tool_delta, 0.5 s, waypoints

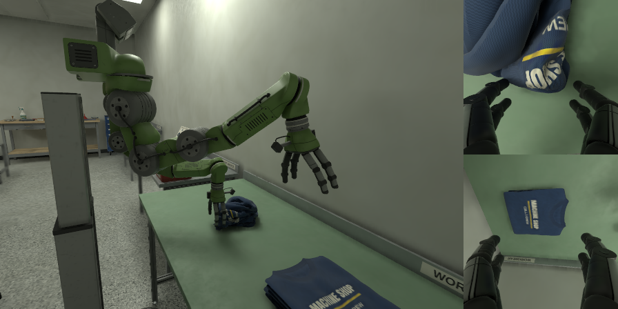R 217 214 644, 26 97 0, -47 13 87, 126, tips 18 -74 147, 18 74 147, -18 74 147, -18 -74 147. L -58 558 1087, 0 100 0, 33 0 -94, 103, tips 18 60 146, 18 -59 147, -18 -59 147, -18 59 147. Base. Camera 1435, 1 22 98, 100 -3 0

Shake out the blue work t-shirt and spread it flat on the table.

R500500500500501500500r500500500 L501499539500500500501t500500500i500498499m500498499r500502499 B500500500
